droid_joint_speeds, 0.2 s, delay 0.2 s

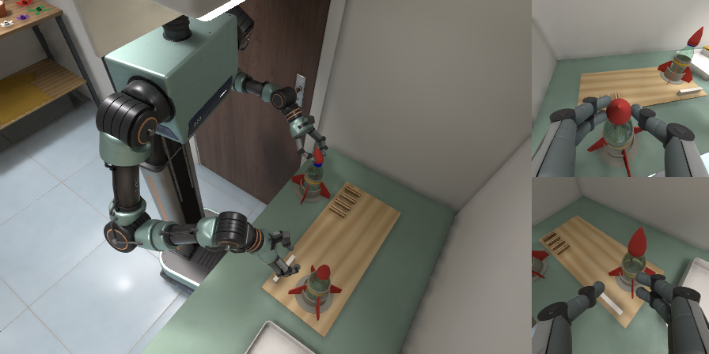R joints -7 21 128 35 -77 76, 482 -213 215, 58 34 -74, 50 -87 0, 42, tips 0 -30 145, 12 29 146, -12 29 147. L joints -33 21 136 31 -44 74, 415 191 201, 76 -38 -54, -44 -90 0, 27, tips 0 22 145, 12 -20 146, -12 -25 147. Torso joints 816. Base. Camera 556 -598 1060, -24 57 -79, 90 43 3

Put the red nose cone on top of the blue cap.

[0.00, 0.00, 0.01, 0.00, 0.00, 0.00, 0.66, 0.000, 0.000, 0.000, 0.000, 0.000, 0.000, 0.000, 0.000, 0.000, 0.49, -0.45, 0.02, -0.32, -1.17, -0.11, 0.90, 0.000, 0.000, 0.000, 0.000, 0.000, 0.000, 0.000, 0.000, 0.000, 0.000, 0.000, 0.000, 0.00]
